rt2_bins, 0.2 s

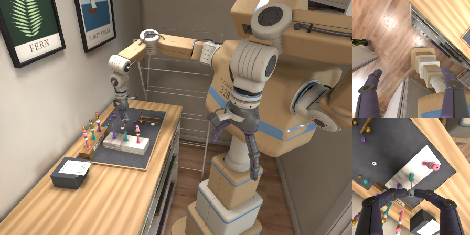R 426 -412 170, 0 0 -100, -5 100 0, 11, tips 0 -15 130, 0 13 131. L 334 237 441, 0 0 -100, 0 -100 0, 126, tips 0 75 146, 0 -74 147. Base. Camera 662 516 806, -42 -72 -54, -87 49 4

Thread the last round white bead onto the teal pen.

0 128 128 124 128 128 128 255 128 128 128 128 128 128 128 128 128 128 128 128 0 128 128 128 128 128 128 128 128 128
